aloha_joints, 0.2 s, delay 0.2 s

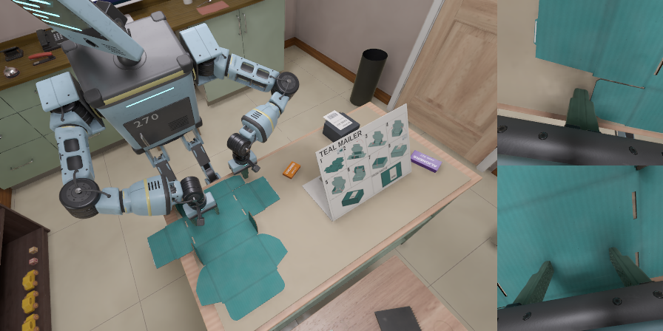R joints 100 14 -107 91 77 -71 83, 446 -24 23, 0 0 -100, -4 -100 0, 85. L joints 82 50 -91 122 60 -81 74, 357 209 21, 0 1 -100, -1 -100 -1, 0. Torso joints 442. Base. Camera 948 -18 917, -56 24 -79, 50 86 -10
[1.424, 0.880, -1.582, 2.130, 1.050, -1.409, 1.286, 0.00, 1.751, 0.242, -1.868, 1.587, 1.342, -1.232, 1.452, 0.77, 0.442, 0.000, 0.000, 0.000]

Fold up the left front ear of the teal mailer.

[1.424, 0.872, -1.580, 2.116, 1.052, -1.408, 1.280, 0.00, 1.731, 0.241, -1.876, 1.568, 1.331, -1.207, 1.441, 0.77, 0.441, 0.000, 0.000, 0.000]
